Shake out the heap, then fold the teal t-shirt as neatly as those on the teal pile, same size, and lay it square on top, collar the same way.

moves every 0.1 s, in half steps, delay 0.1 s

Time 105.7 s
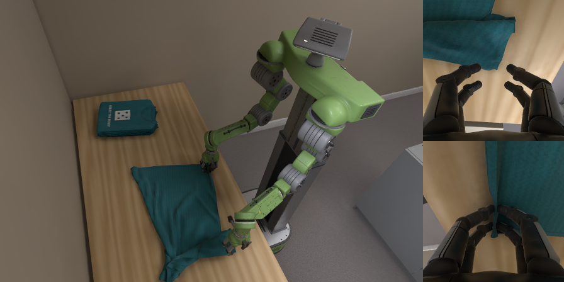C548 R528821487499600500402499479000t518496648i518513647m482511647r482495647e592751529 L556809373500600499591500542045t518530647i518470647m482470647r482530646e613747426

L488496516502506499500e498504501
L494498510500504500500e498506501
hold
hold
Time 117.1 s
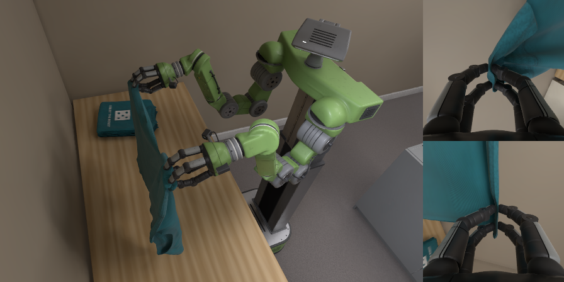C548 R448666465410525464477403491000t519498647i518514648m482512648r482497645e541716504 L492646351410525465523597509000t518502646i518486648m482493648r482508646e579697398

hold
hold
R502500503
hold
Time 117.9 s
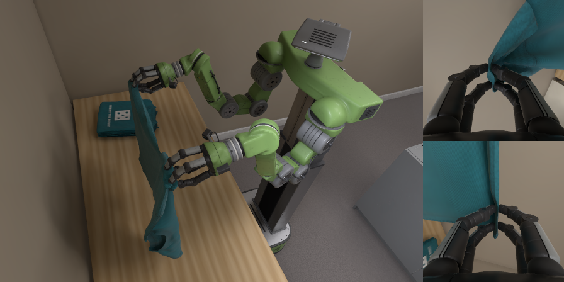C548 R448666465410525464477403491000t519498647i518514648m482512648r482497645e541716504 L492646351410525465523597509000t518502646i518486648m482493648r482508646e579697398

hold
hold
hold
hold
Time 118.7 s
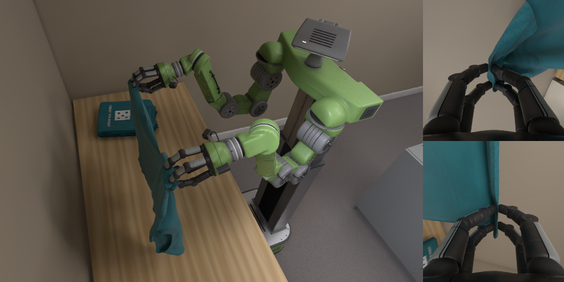C548 R448666465410525464477403491000t519498647i518514648m482512648r482497645e541716504 L492646351410525465523597509000t518502646i518486648m482493648r482508646e579697398

hold
hold
hold
hold
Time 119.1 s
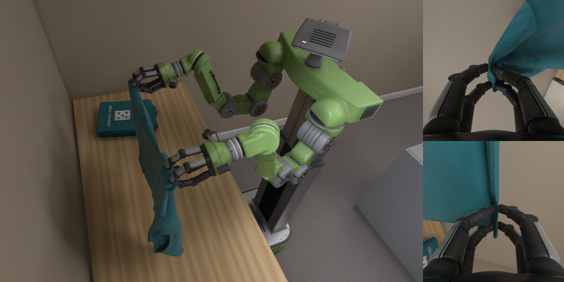C548 R448666465410525464477403491000t519498647i518514648m482512648r482497645e541716504 L492646351410525465523597509000t518502646i518486648m482493648r482508646e579697398

hold
hold
hold
hold
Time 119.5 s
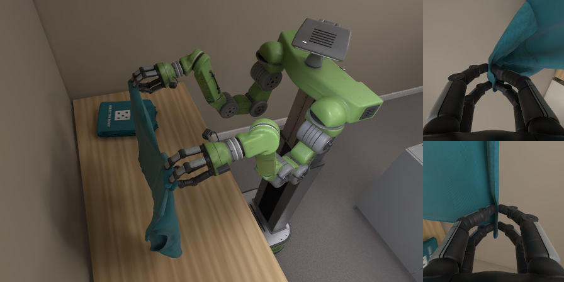C548 R448666465410525464477403491000t519498647i518514648m482512648r482497645e541716504 L492646351410525465523597509000t518502646i518486648m482493648r482508646e579697398

hold
hold
hold
hold
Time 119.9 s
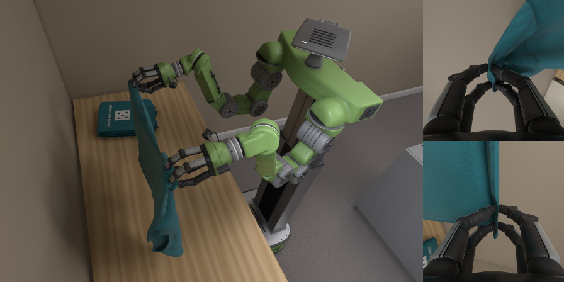C548 R448666465410525464477403491000t519498647i518514648m482512648r482497645e541716504 L492646351410525465523597509000t518502646i518486648m482493648r482508646e579697398

hold
hold
hold
R504458502 L502458503
R509436504e485468490 L508434507e482452485
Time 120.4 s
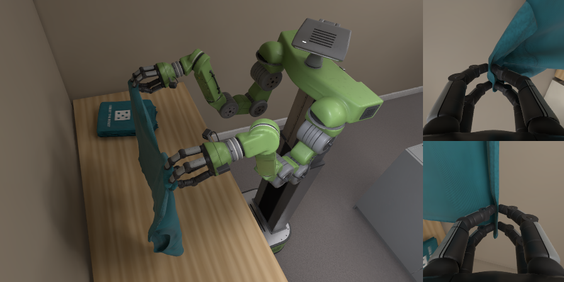C548 R448666465410525464477403491000t519498647i518514648m482512648r482497645e541716504 L492646351410525465523597509000t518502646i518486648m482493648r482508646e579697398

R539492517 L540490519
R570582530 L573582528
R554568522 L554570522
R490470499 L490468499
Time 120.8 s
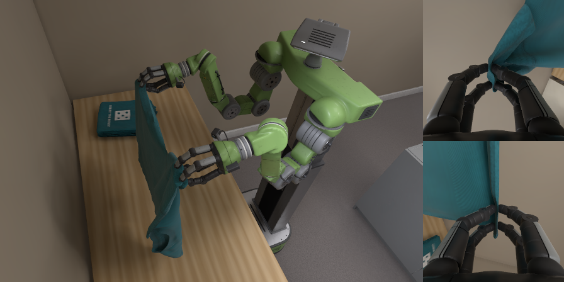C548 R456670468410525464477403491000t519498647i518514648m482512648r482497645e544719505 L500650354410525465523597509000t518502646i518486648m482493648r482508646e582700398

R429394476 L429392476
R444438481 L443438480
R512538505 L510538506
R575608531 L577608530
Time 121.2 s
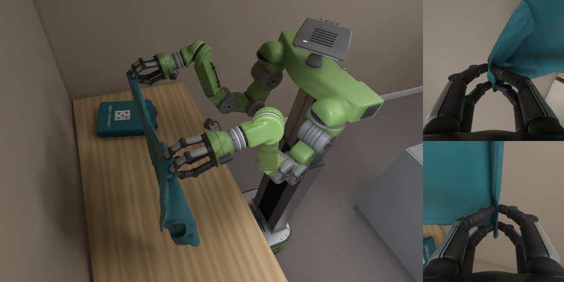C548 R448659465410526465476403491000t519498647i518514648m482512648r482497645e538709503 L492639352410526465524597510000t518502646i518486648m482493648r482508646e577689396

R566552527 L567552529
R499454503 L501452502e438488455
R431392475 L432390477
R421432469 L418426468
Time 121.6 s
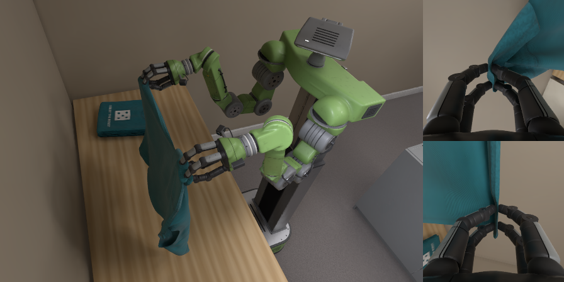C548 R455661468410523464478403491000t519498647i518514648m482512648r482497645e545718505 L500642355409524465522597509000t518502646i518486648m482493648r482508646e580701397

R459510484 L457504485
R502542503 L504540502
L527516512
hold
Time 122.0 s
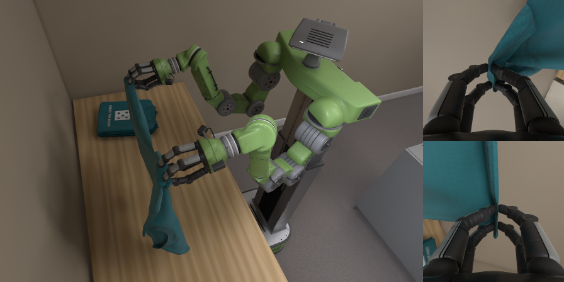C548 R446662464410525465476403491000t519498647i518514648m482512648r482497645e539711503 L490642351410526465524597510000t518502646i518486648m482493648r482508646e572695393

R513494507
hold
hold
hold
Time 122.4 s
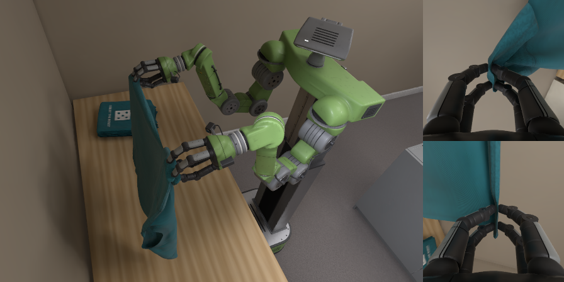C548 R449660465410524464477403491000t519498647i518514648m482512648r482497645e540712504 L493640352410525465523597509000t518502646i518486648m482493648r482508646e573696393

hold
hold
R513492507 L513492507
hold
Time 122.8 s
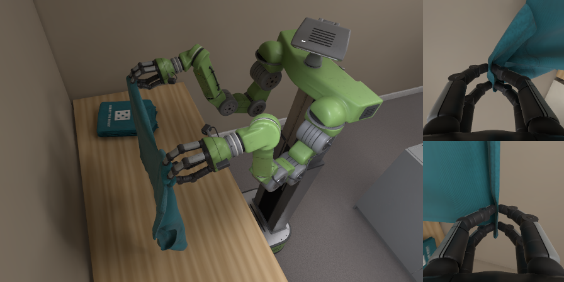C548 R448661465410525464477403491000t519498647i518514648m482512648r482497645e540712503 L492641351410525465523597509000t518502646i518486648m482493648r482508646e573696393

hold
hold
hold
hold
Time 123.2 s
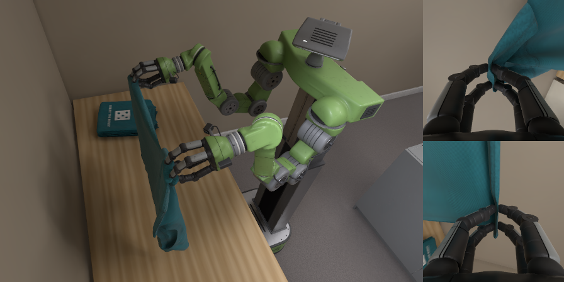C548 R448661465410525464477403491000t519498647i518514648m482512648r482497645e540712503 L493641352410525465523597509000t518502646i518486648m482493648r482508646e573696393

hold
R505496504
hold
hold
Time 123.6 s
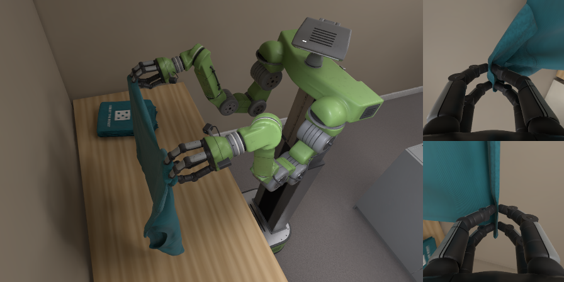C548 R448660465410525464477403491000t519498647i518514648m482512648r482497645e540712503 L492641352410525465523597509000t518502646i518486648m482493648r482508646e573696393

hold
hold
hold
hold
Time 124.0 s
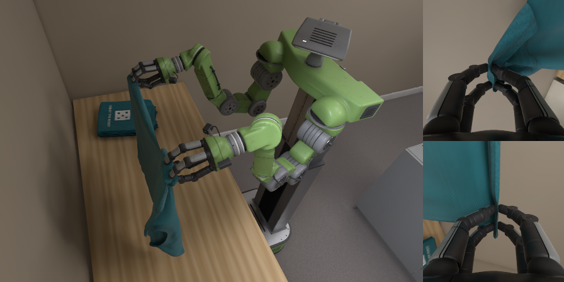C548 R448661465410525464477403491000t519498647i518514648m482512648r482497645e540712503 L492641352410525465523597509000t518502646i518486648m482493648r482508646e573696393

hold
hold
hold
hold
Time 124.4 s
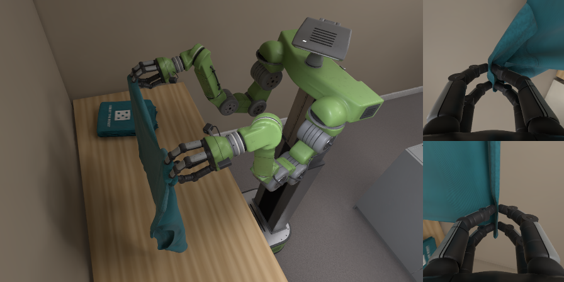C548 R448660465410525464477403491000t519498647i518514648m482512648r482497645e540712503 L492641352410525465523597509000t518502646i518486648m482493648r482508646e573696393

hold
hold
hold
hold
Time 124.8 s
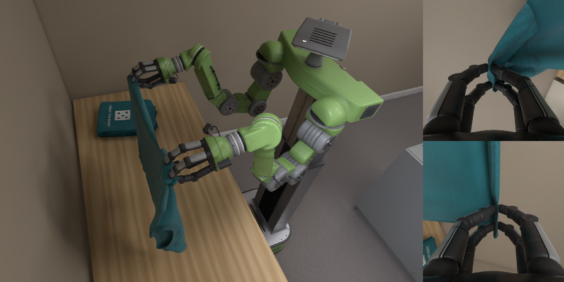C548 R448661465410525464477403491000t519498647i518514648m482512648r482497645e540712503 L492641352410525465523597509000t518502646i518486648m482493648r482508646e573696393

hold
hold
hold
hold
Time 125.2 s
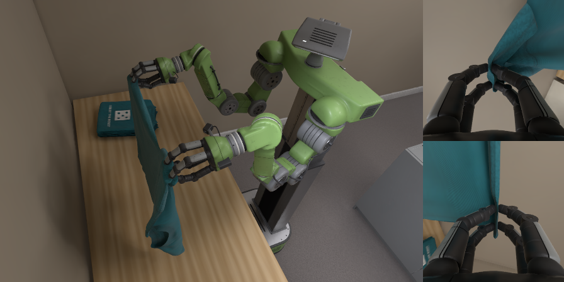C548 R448660465410525464477403491000t519498647i518514648m482512648r482497645e540712503 L492641352410525465523597509000t518502646i518486648m482494648r482508646e573696393

hold
hold
hold
hold
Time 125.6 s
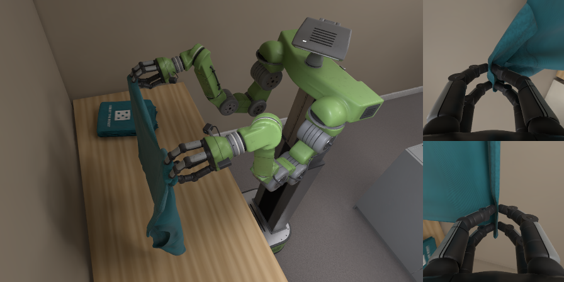C548 R448661465410525464477403491000t519498647i518514648m482512648r482497645e540712503 L492641352410525465523597509000t518502646i518486648m482494648r482508646e573696393

hold
hold
hold
hold
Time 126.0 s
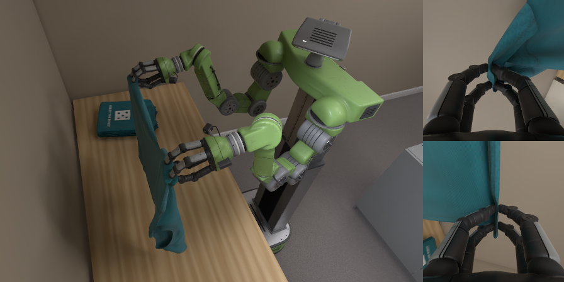C548 R448660465410525464477403491000t519498647i518514648m482512648r482497645e540712503 L492641352410525465523597509000t518502646i518486648m482494648r482508646e573696393

hold
hold
hold
hold
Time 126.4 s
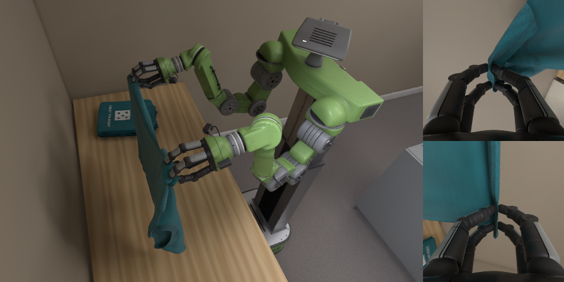C548 R448660465410525464477403491000t519498647i518514648m482512648r482497645e540712503 L492641352410525465523597509000t518502646i518486648m482494648r482508646e573696393

hold
hold
hold
hold
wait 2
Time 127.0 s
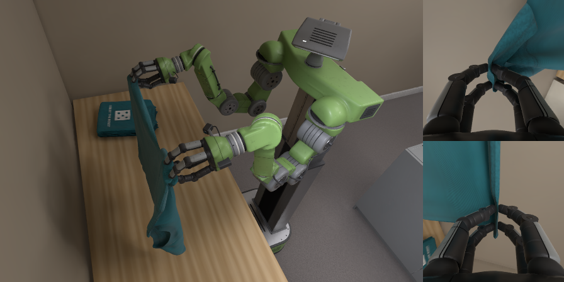C548 R448660465410525464477403491000t519498647i518514648m482512648r482497645e540712503 L492641352410525465523597509000t518502646i518486648m482494648r482508646e573696393

hold
hold
hold
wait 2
R491498489 L491498489
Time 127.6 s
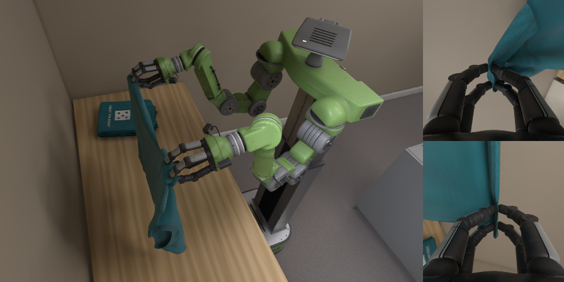C548 R448660465410525464477403491000t519498647i518514648m482512648r482497645e540712503 L492641352410525465523597509000t518502646i518486648m482494648r482508646e573696393

R480500472 L481498474
R465502455 L465502455
R456506442 L454504443
R452510435 L450508436
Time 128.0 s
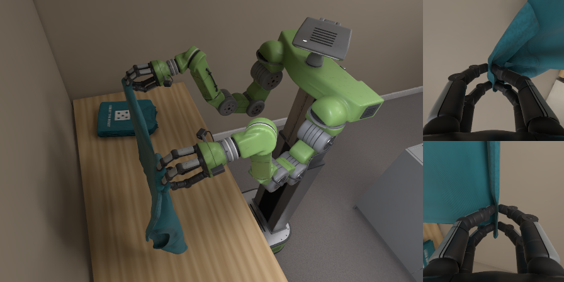C548 R443661458410525465477403491000t519498647i518514648m482512648r482497645e538710501 L487641345410525465524597509000t518502646i518486648m482494648r482508646e572694391

R453512437498502501500 L451510438
R458516446 L458514446
R462518457 L464516456
R468522468 L468520468
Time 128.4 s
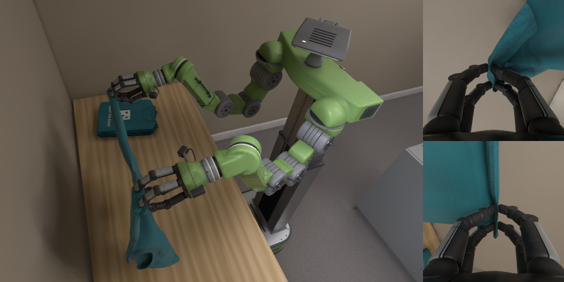C548 R432664445410525465476403491000t519498647i518514648m482512648r482497645e533706494 L476644332410526466524597510000t518502646i518486648m482494648r482508646e568690386

R473528476500500500500 L473524476
R476544482501500497500 L476542482499500498500
R478560485502500495500 L479558487502500495500
R483574491503500494500 L483574491503500494500
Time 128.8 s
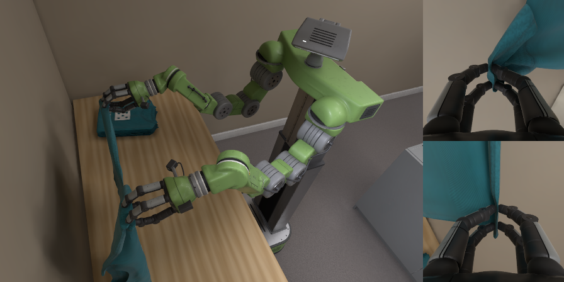C548 R426672440410527465475404491000t519498647i518514648m482512648r482497645e531707491 L470652326410527465525596509000t518502646i518486648m482494648r482508646e567690384

R490580494503500494500 L489576497503498494500
R502572503502500492500 L501574502502498492500
R515564510502500492500 L513562511502500492500
R530556520504500491500 L529556518504500491500
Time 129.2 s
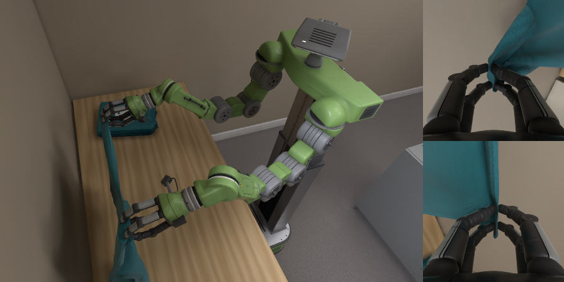C548 R424688438412533466469405489000t519498647i518514648m482512648r482497645e532713492 L468668325412532465530595512000t518502646i518486648m482494648r482508646e567698385

R540556526504500491500e521540513 L542552525504500491500e508518507
R549550530504500491500 L550552531504500491500
R554552534503500489500 L555552536504500491500
R557550536503500489500 L557550536504500491500
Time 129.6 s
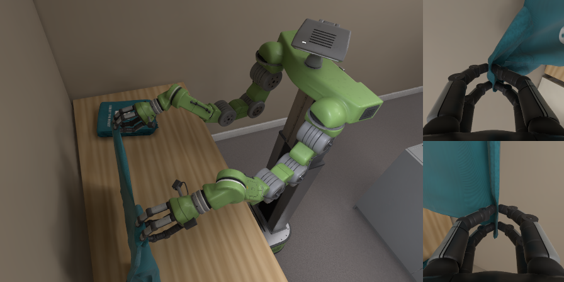C548 R433700443414539467464408486000t519498647i518514648m482512648r482497645e538721495 L477680330414539466536592514000t518502646i518486648m482494648r482508646e572707388

R557552536503500489500 L559550536503502489500
R556552535506500490500 L557552536505502488500
R553552532505500488500 L554552534505500488500
R548554532505500488500 L550552531505500488500
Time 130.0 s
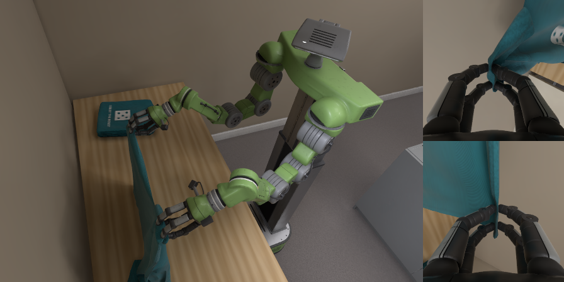C548 R445711450417546468457411483000t519498647i518514648m482512648r482497645e547729501 L488691337417546468542589516000t518502646i518486648m482494648r482508646e579716393

R545554532504500486500 L546552529505500488500
R545554532506500485500 L545552530507500487500
R547552531506500485500 L545552532507500487500
R548554532507500487500 L548550532507502487500
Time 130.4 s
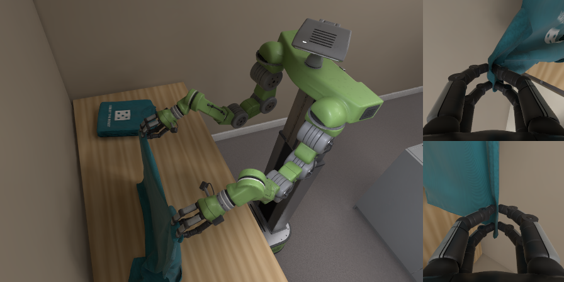C548 R454722455422554469449416481000t519498647i518514648m482512648r482497645e555734506 L498702342421553469549585519000t518502646i518486648m482494648r482508646e586724398

R548554532507500487500 L548550532505502488500
R548554532506502485500 L547552531505500488500
R547552531506502485500 L547552531507500487500
R547552531506500485500 L547552531507500487500
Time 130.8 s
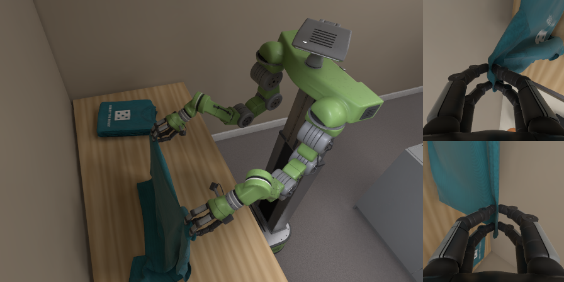C548 R464734462427562472442422478000t519498647i518514648m482512648r482497645e564738511 L508713348426560471556580522000t518502646i518486648m482494648r482508646e592729404

R547554531506500485500 L547552531507500487500
R548554532506500485500 L545552532505500488500
R547552531506500485500 L546552533504500486500
R547550531507500487500 L548550532506502485500
